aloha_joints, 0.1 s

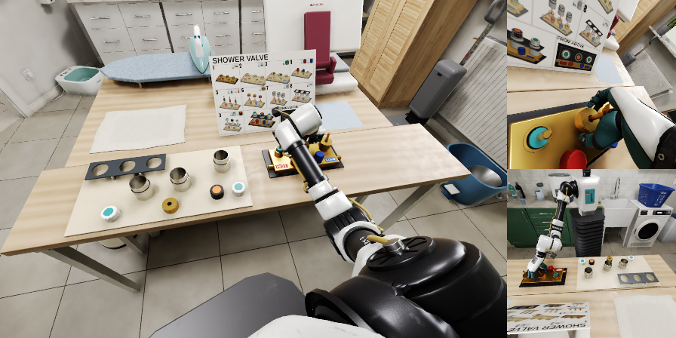R joints 21 28 89 -4 -88 56, 491 -494 59, -1 -1 -100, 48 -88 0, 53, tips 15 13 125, 24 81 125, 6 80 126, -10 40 65, -22 40 57. Torso joints 335. Base. Camera 81 -42 630, 54 -32 -78, -48 -88 2
[0.363, 0.492, 1.560, -0.075, -1.540, 0.977, 0.55, 0.015, 0.013, 0.125, 0.024, 0.081, 0.125, 0.006, 0.080, 0.126, -0.010, 0.040, 0.065, -0.022, 0.040, 0.057, 0.335, 0.000, 0.000, 0.000]

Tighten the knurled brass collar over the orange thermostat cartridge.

[0.215, 0.703, 1.678, 0.357, -1.284, 0.595, 0.55, 0.015, 0.013, 0.125, 0.024, 0.081, 0.125, 0.006, 0.080, 0.126, -0.010, 0.040, 0.065, -0.022, 0.040, 0.058, 0.335, 0.000, 0.000, 0.000]
